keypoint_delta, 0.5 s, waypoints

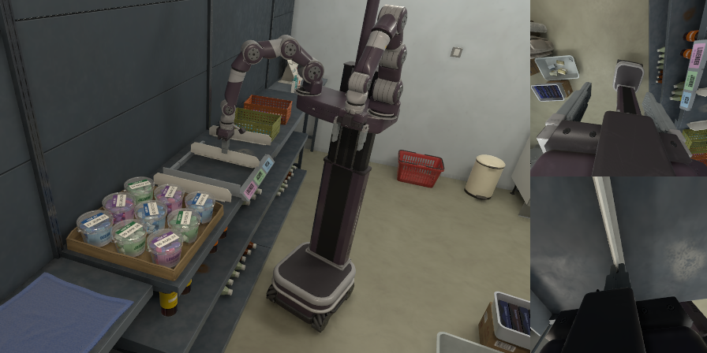R -127 836 1734, -2 100 0, 29 0 96, 2. L 354 563 1319, 0 100 0, -80 0 61, 94. Base. Camera 905, 4 49 87, 100 -9 0

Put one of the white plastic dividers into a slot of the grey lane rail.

R496519501508500503505500495 L500500500500500500500500500 B500500500
